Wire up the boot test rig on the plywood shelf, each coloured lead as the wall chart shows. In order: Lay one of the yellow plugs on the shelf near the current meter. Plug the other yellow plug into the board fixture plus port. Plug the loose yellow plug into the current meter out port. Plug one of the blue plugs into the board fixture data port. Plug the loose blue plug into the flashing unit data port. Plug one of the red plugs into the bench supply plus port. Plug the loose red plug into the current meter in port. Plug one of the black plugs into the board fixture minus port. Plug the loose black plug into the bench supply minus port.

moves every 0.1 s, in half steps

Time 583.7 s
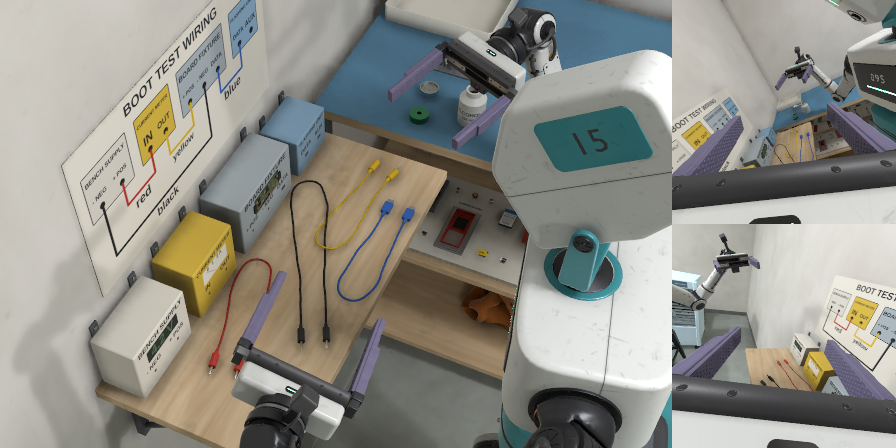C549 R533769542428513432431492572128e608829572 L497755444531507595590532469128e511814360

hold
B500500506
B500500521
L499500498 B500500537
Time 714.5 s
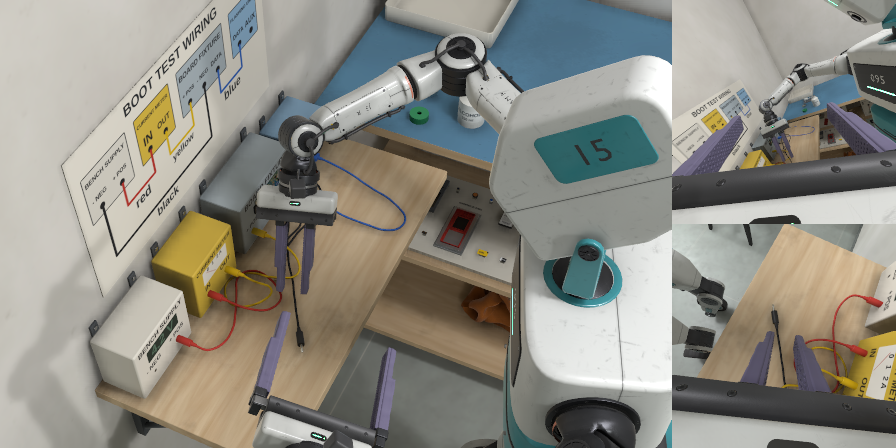C549 R479839511494585448401500512030e551773579 L499755431517507598593532481128e525814348

R508504471498466499500e463502475
R505502475498470501500e466506477
R505504482498478501500e478502483
R503502489498486501500e486502489
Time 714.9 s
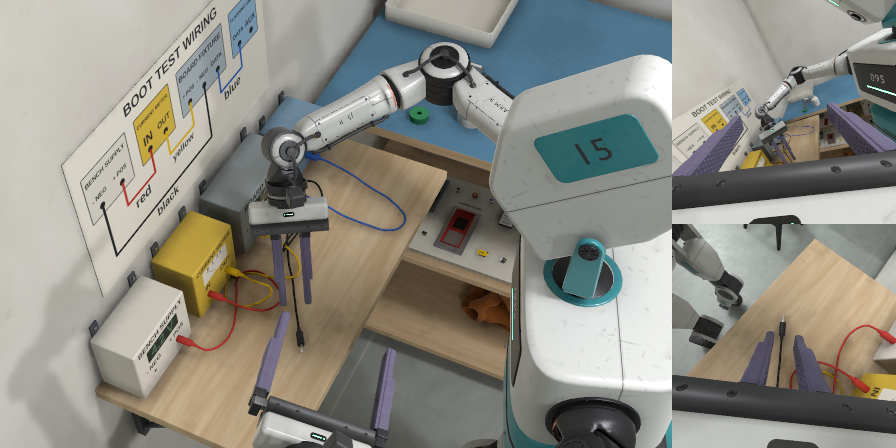C549 R481840506506584446401500489030e544773574 L499755431517507598593532481128e525814348

hold
R501500498
hold
R500500500
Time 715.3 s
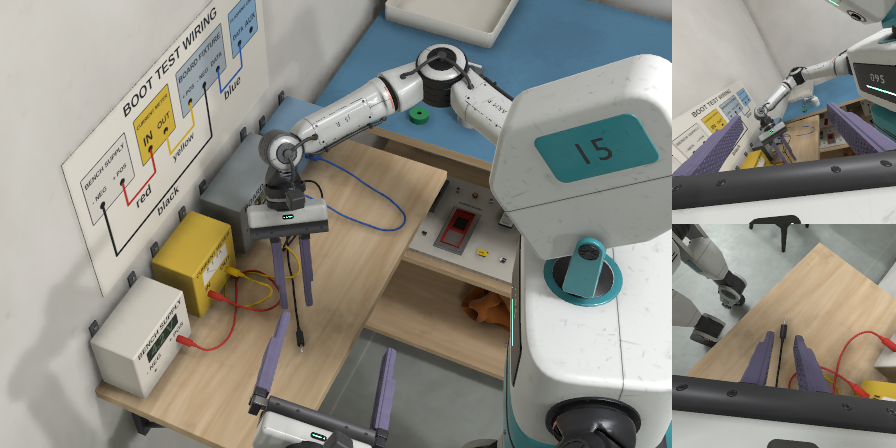C549 R481840505507584446401500487030e543773574 L499755431517507598593532481128e525814348

hold
R501508496
R501516489
R502532479
R504544472502498499500
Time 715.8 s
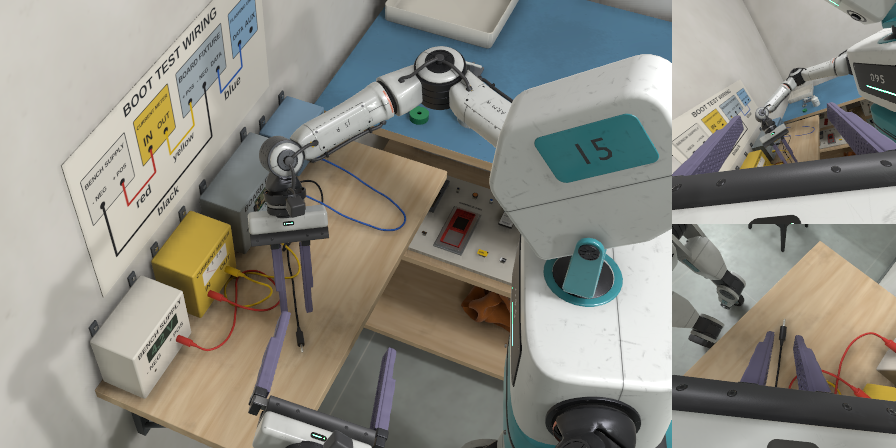C549 R481844502507584446401500487030e542775573 L499755431517507598593532481128e525814348

R505546474
R503538482500500500500
R502530491
R501522496
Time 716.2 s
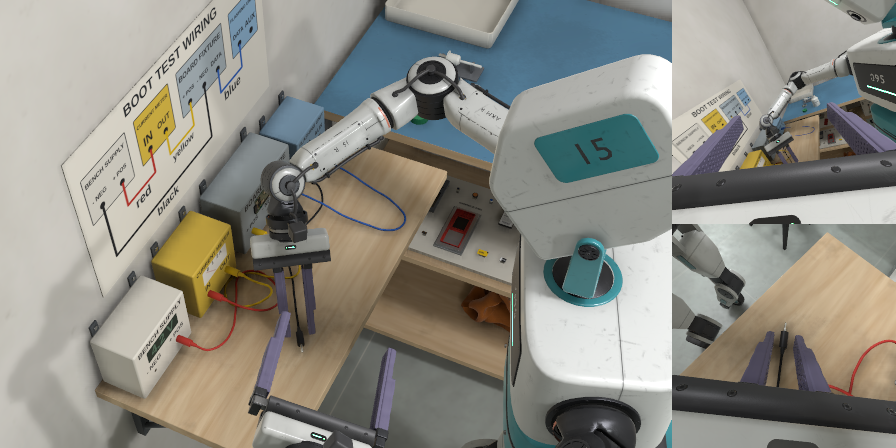C549 R482852498508584446401500486030e540778571 L499755431517507598593532481128e525814348

R500512500
hold
hold
R500500500500500500470
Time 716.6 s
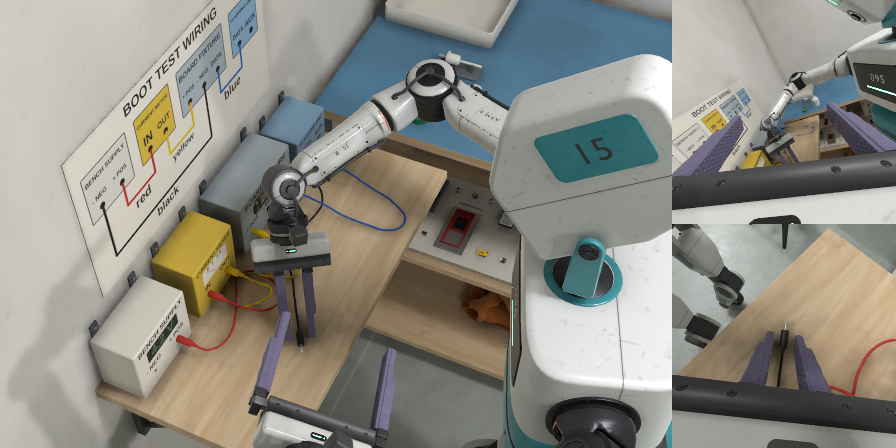C549 R482854498508584446401500486030e540779571 L499755431517507598593532481128e525814348

hold
hold
hold
hold
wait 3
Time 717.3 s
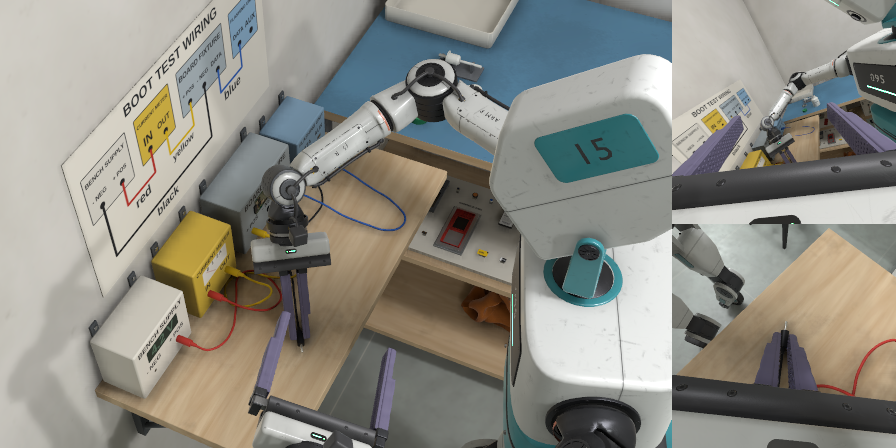C549 R482854498508584446401500486011e540779571 L499755431517507598593532481128e525814348

R500488500500504500500
R498474499500508500500
R493458498500514500500
R489450493500522500500
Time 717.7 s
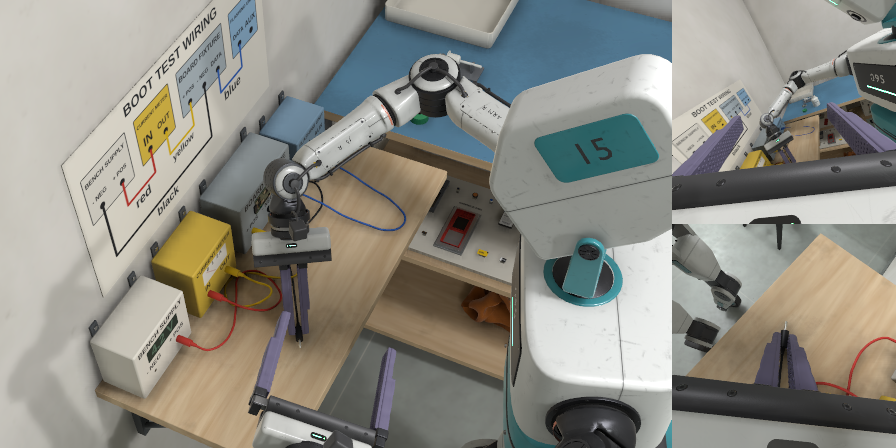C549 R482849498504584446400500492011e542777572 L499755431517507598593532481128e525814348

R480462487500530500500
R471480481498534501500e502476499
R468490478498536501500e499482498
R468490478500536500500e496482495
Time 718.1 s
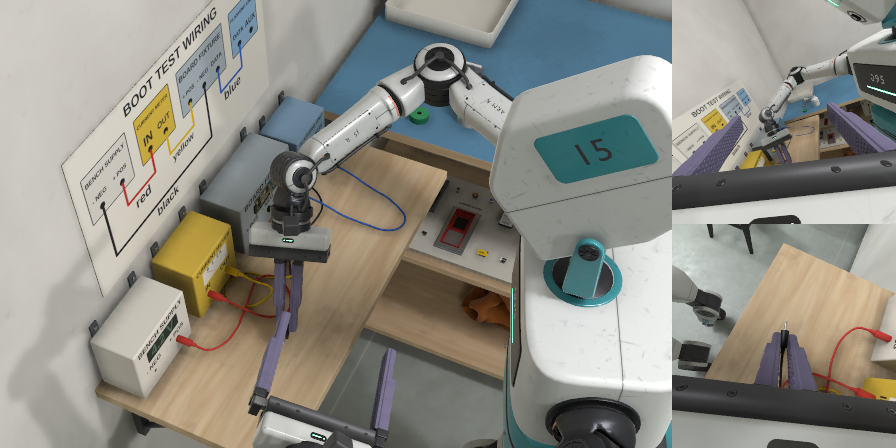C549 R476843494491584446401500517011e543772573 L499755431517507598593532481128e525814348

R468492478500536500500
R467492481500538500500
R467492481500538500500
R469492480500536500500
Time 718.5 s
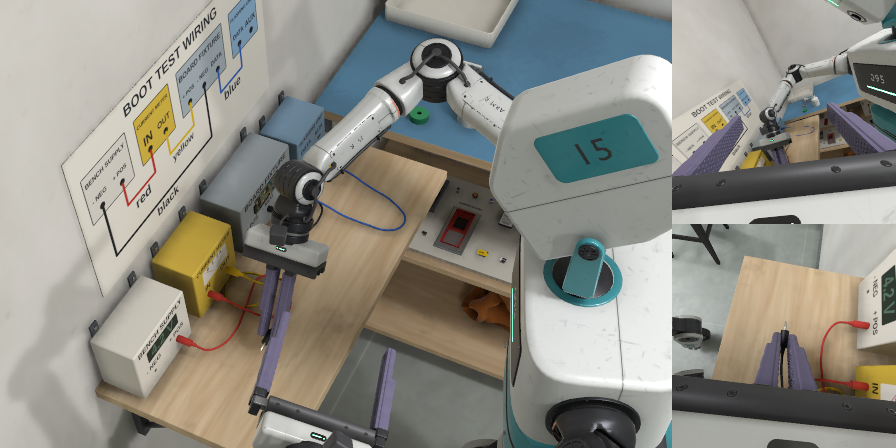C549 R469841490477584451410501544011e540767570 L499755431517507598593532481128e525814348

R469492480501536502500
R468492482501538502500
R470494482500538500500
R470494482500536500500e478460461
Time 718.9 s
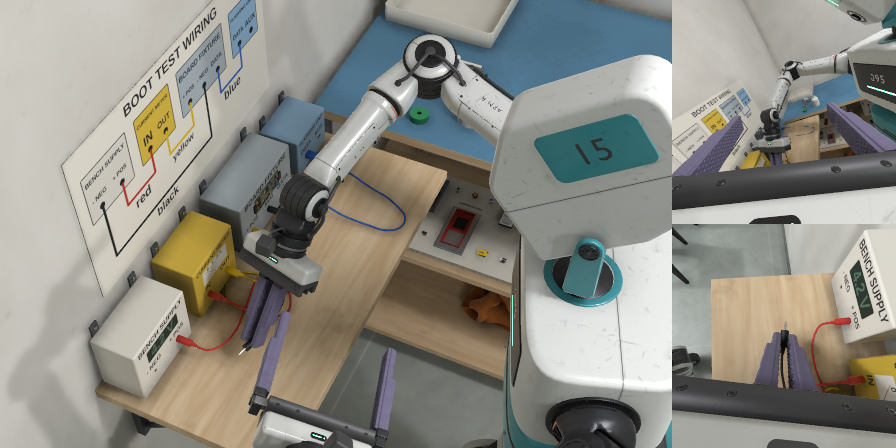C549 R462840486464584459425500566011e536761565 L499755431517507598593532481128e525814348

R470496484500538500500
R470496484500538500500
R470498482500538500500
R468500484500538500500
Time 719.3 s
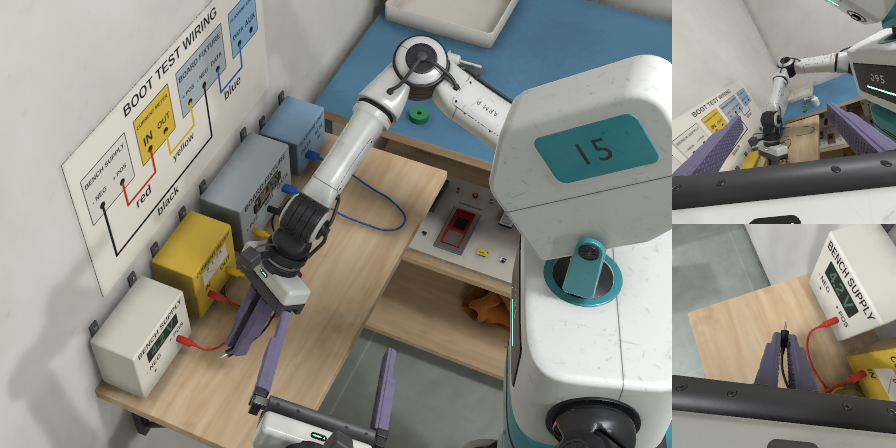C549 R456839482454584471446500584011e531754554 L499755431517507598593532481128e525814348

R470500484500538500500
R472500483500538500500
R472502483500536500500
R472504483501536502500
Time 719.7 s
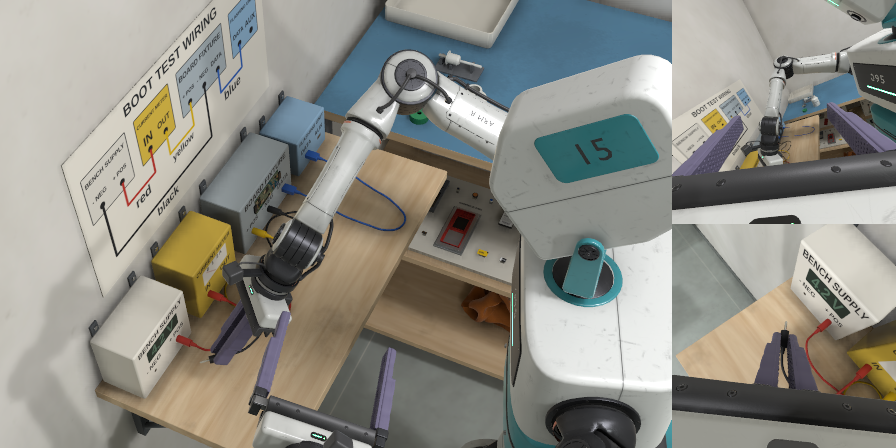C549 R449839478448584485472500596011e526751543 L499755431517507598593532481128e525814348

R472506483500538500500
R473504485500538500500
R473502485500536500500e481504435
R474502483501536502500e484504432
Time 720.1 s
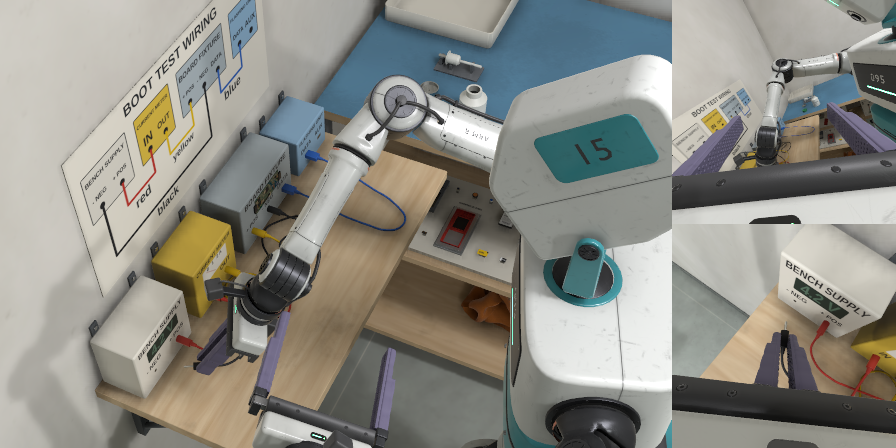C549 R443840475446584500499500600011e521752530 L499755431517507598593532481128e525814348

R474504483501536502500
R476506484500536500500
R478508488500534500500
R479512494500532500500
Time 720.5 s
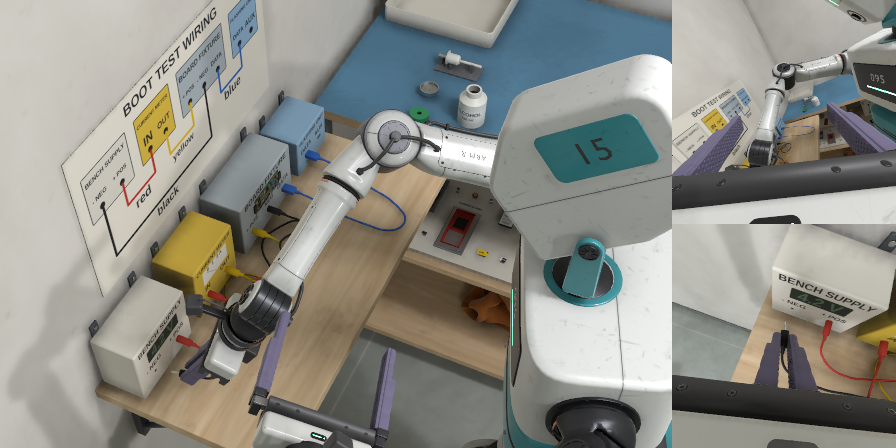C549 R438842472448584514526500596011e518757515 L499755431517507598593532481128e525814348

R483516499501526502500
R487520504501520502500
R485520506501514502500
R486516508500510500500
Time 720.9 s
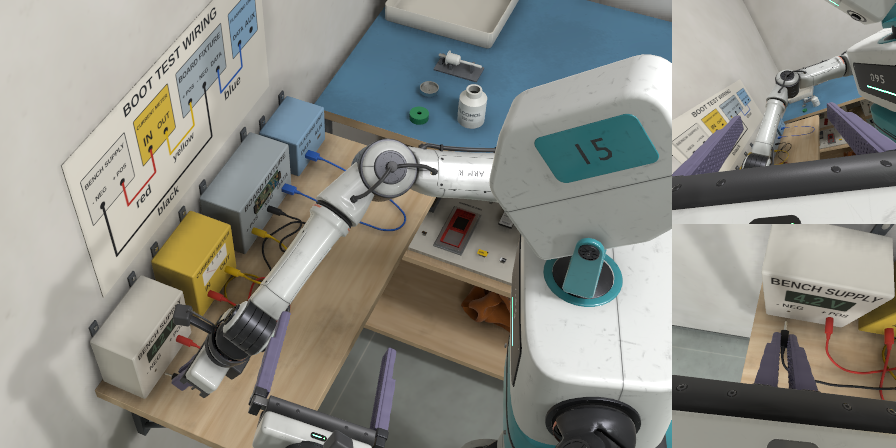C549 R435845472451584522541500591011e516763508 L499755431517507598593532481128e525814348

R492510507
hold
hold
hold
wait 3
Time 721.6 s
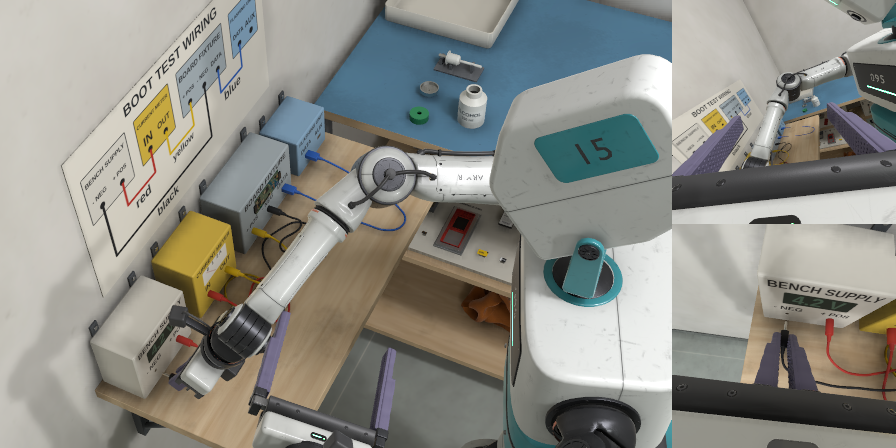C549 R433847473452584524544500590011e516764507 L499755431517507598593532481128e525814348

R496500501
R490500503499500502500
R490500503
R491500505
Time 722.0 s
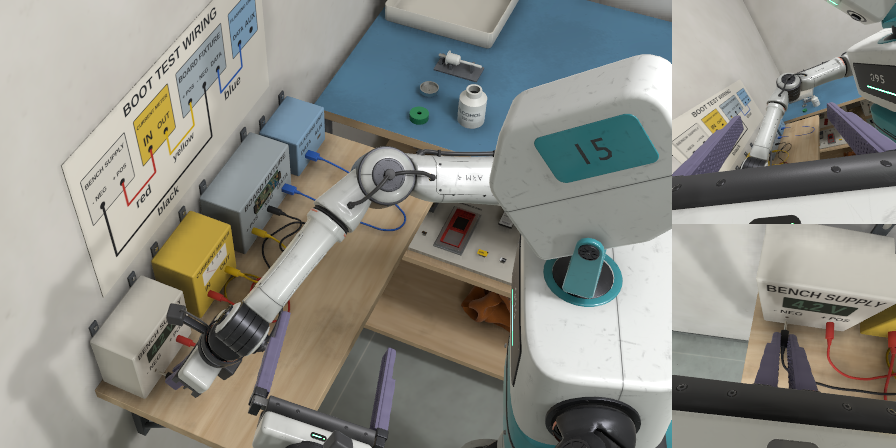C549 R432847474451584523544501590011e516765507 L499755431517507598593532481128e525814348

R489500505
R490500503
R490500503
R491500505
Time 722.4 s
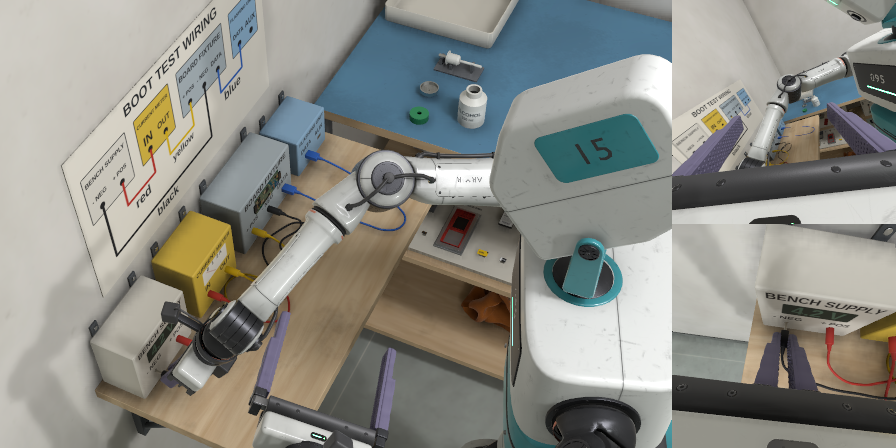C549 R430847475451584523544500590011e516766507 L499755431517507598593532481128e525814348

R489498505501500502500
R489500505
R487500506
R483498507
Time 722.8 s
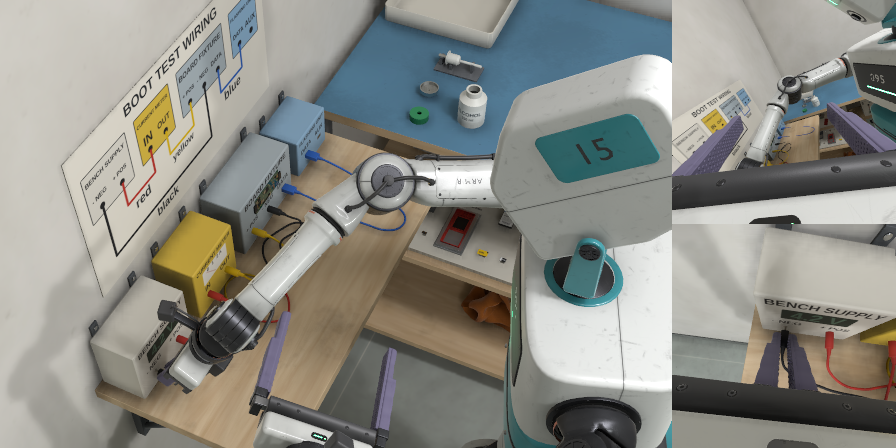C549 R428847475451584523544500590011e516767506 L499755431517507598593532481128e525814348

R485498506501500504500
R483498507
R480498510
R476498511501498504500
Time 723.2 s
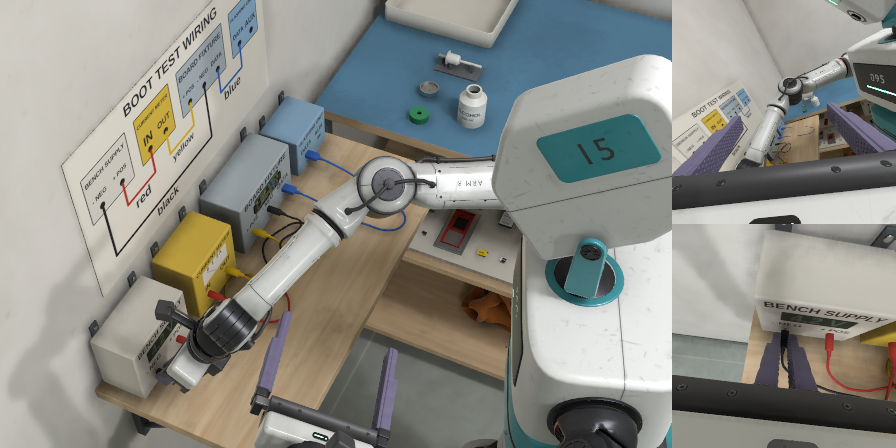C549 R428847476451584524544500590011e516768505 L500755431517507598593532481128e525814348

R474498512502498506500e497514503
R470498513e498518507
Re497512503
R478498511
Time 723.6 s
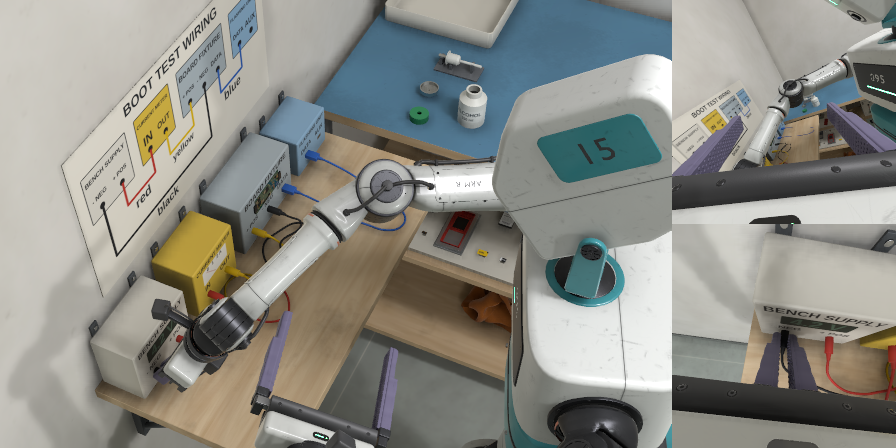C549 R427847476451584524544500590011e515771506 L500755431517507598593532481128e525814348

hold
hold
R485498506
R494498502501500504500
R500500500501500502500
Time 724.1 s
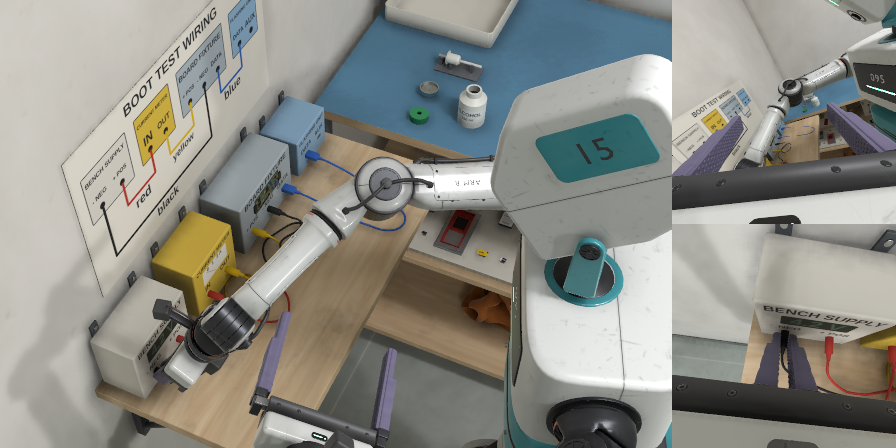C549 R427847476451584524544500590011e515770506 L499755431517507598593532481128e525814348

R503500497498500501500
hold
hold
R503500497500500500519
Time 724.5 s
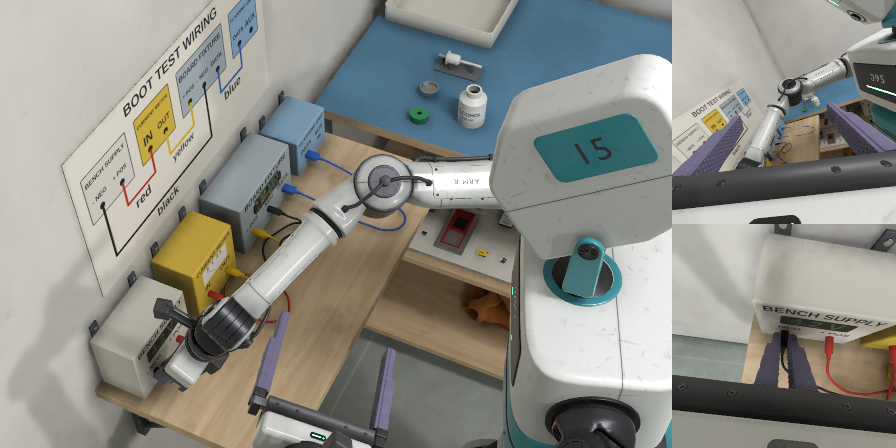C549 R427847476450584523544501590011e515770507 L499755431517507598593532481128e525814348

hold
hold
hold
R500498500
